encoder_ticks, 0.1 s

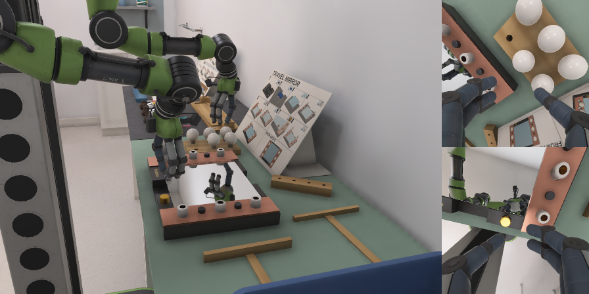R joints -13 -35 112 40 -84 76, 195 -123 132, 0 0 -100, 34 -94 0, 31, tips 0 -24 145, 12 23 146, -12 23 146. L joints 1 -5 92 -17 -69 -134, 433 232 132, -19 -18 -96, 71 65 -27, 51, tips 0 35 145, 12 -34 147, -12 -34 146. Torso joints 837. Base. Camera 90 -908 505, 27 89 -37, 96 -28 3
1898,1650,3321,2500,1093,2918,31,0,-24,145,12,23,146,-12,23,146,2059,1990,3096,1854,1265,519,51,0,35,145,12,-34,147,-12,-34,146,837,0,0,2048

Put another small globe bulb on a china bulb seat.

1898,1650,3321,2500,1093,2918,30,0,-24,145,12,24,146,-12,23,146,2079,2050,3003,1832,1288,574,52,0,35,145,12,-35,147,-12,-34,146,837,0,0,2048
